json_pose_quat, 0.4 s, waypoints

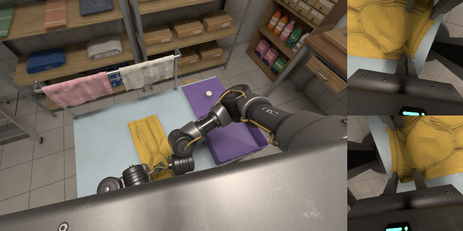R 250 -40 16, 5 14 -99, 99 13 7, 39. L 242 68 16, 10 -13 -99, -99 -15 -8, 5. Base. Head -12 60. Camera 115 -14 787, 49 -10 -87, -21 -98 0
{"right": {"position": [0.250, -0.040, 0.016], "rotation": [0.029, -0.655, -0.752, -0.069], "gripper": 0.039}, "left": {"position": [0.242, 0.068, 0.016], "rotation": [0.015, 0.754, -0.652, 0.078], "gripper": 0.005}, "base": [0.000, 0.000, 0.000], "head": [-0.209, 1.047]}

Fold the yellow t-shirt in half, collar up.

{"right": {"position": [0.250, -0.040, 0.014], "rotation": [0.030, -0.655, -0.751, -0.070], "gripper": 0.029}, "left": {"position": [0.241, 0.069, 0.014], "rotation": [0.017, 0.755, -0.651, 0.077], "gripper": 0.000}, "head": [-0.212, 1.046]}
